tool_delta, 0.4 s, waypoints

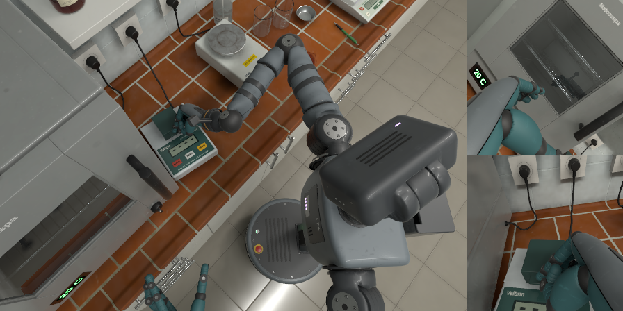R -172 851 381, -60 75 -28, -43 0 91, 0, tips 21 44 80, 17 47 124, 6 44 75, -10 40 66, -22 39 60. L -111 675 -32, -19 1 98, 98 5 18, 96, tips 15 12 123, 21 -106 124, 4 -106 125, -13 -107 122, -28 -104 102. Camera 958, 1 94 33, 100 -1 0

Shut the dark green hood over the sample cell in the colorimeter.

R505492491502499497500t500500500i500502501m500499501r500500500l500500500 L500499500
